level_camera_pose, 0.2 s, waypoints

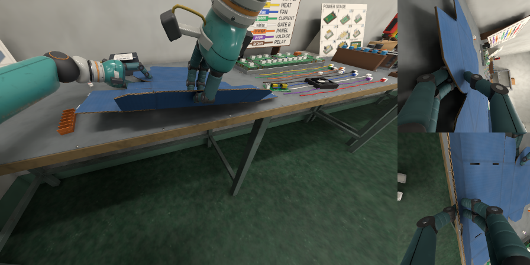R -5 130 273, -31 88 35, -21 -42 88, 0, tips 0 -12 144, 12 2 145, -12 3 145. L -194 186 516, 70 34 63, 46 -89 -3, 0, tips 0 7 143, 12 -12 145, -12 -6 144. Base. Head 6 42. Camera 1021, 0 67 74, 100 0 0
R499533318469588535479458588000t500500500i500500500m500500500 L451546379570534563546411497000t500500500i500500500m500500500 B500500500 E500500

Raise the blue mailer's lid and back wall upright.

R499533318469588535480458588000t500521488i500485492m500484491 L451547379569534563546411497000t500489495i500511496m500505498 E500499
